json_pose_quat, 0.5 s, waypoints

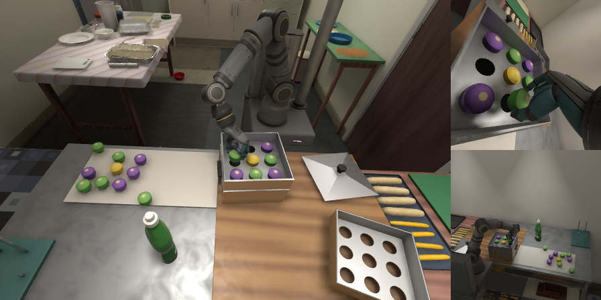R 388 -186 1029, 15 -9 -98, 50 87 0, 27, tips 13 11 104, 13 65 105, 5 37 55. Base. Camera 864 -237 1554, -69 2 -73, -2 100 4
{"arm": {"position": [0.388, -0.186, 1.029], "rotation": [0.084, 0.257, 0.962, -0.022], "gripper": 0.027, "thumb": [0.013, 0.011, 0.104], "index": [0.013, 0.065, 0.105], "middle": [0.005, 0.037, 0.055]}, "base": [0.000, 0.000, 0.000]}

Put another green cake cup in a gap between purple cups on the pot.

{"arm": {"position": [0.386, -0.186, 1.001], "rotation": [0.085, 0.260, 0.962, -0.023], "gripper": 0.012, "thumb": [0.013, 0.018, 0.104], "index": [0.014, 0.057, 0.105]}}
